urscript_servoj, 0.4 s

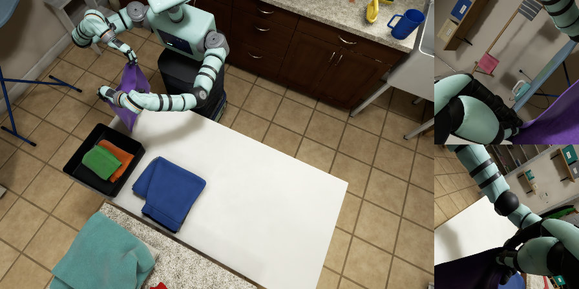R joints 87 52 -20 118 132 -96 23, 415 -46 1126, 21 24 -95, -3 97 24, 0, tips 18 49 102, 18 60 105, 4 33 102. L joints 95 33 -30 63 134 -78 -21, 617 -36 1135, 10 -58 -81, -2 81 -58, 0, tips 10 -35 103, 18 -36 103, 3 -39 106. Torso joints 157. Base. Camera 912 630 2014, -34 -16 -93, -45 89 1
servoj([1.5259, 0.9162, -0.3518, 2.0623, 2.3047, -1.6816, 0.3984]) # right
rq_move(255) # right
set_thumb([0.018, 0.049, 0.102]) # right
set_index([0.018, 0.060, 0.105]) # right
set_middle([0.004, 0.033, 0.102]) # right
servoj([1.6647, 0.5793, -0.5279, 1.1079, 2.3308, -1.3634, -0.3693]) # left
rq_move(255) # left
set_thumb([0.010, -0.035, 0.103]) # left
set_index([0.018, -0.036, 0.103]) # left
set_middle([0.003, -0.039, 0.106]) # left
set_torso([0.157])
set_base([0.000, 0.000, 0.0000])

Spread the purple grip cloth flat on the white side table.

servoj([1.4470, 0.8730, -0.3927, 2.1091, 2.2491, -1.7070, 0.3839]) # right
set_thumb([0.015, 0.059, 0.097]) # right
set_index([0.017, 0.052, 0.103]) # right
set_middle([0.004, 0.031, 0.102]) # right
servoj([1.5693, 0.5897, -0.5451, 1.1920, 2.2634, -1.3178, -0.3887]) # left
set_thumb([0.019, -0.069, 0.081]) # left
set_index([0.014, -0.014, 0.089]) # left
set_middle([0.005, -0.026, 0.097]) # left
set_torso([0.159])
set_base([0.000, 0.000, -0.0002])
